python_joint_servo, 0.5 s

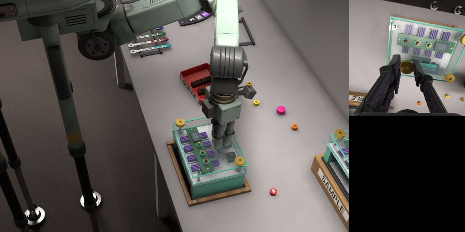R joints 8 112 79 100 67 96 -119, 455 -423 183, 1 0 -100, -15 99 0, 23. Torso joints 618. Base. Camera 110 -1181 1135, 20 66 -73, 96 -28 0
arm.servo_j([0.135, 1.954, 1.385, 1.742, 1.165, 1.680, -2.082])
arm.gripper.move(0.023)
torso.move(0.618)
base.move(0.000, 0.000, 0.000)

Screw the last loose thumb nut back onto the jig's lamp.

arm.servo_j([0.302, 1.954, 1.398, 1.708, 1.165, 1.680, -2.493])
arm.gripper.move(0.014)
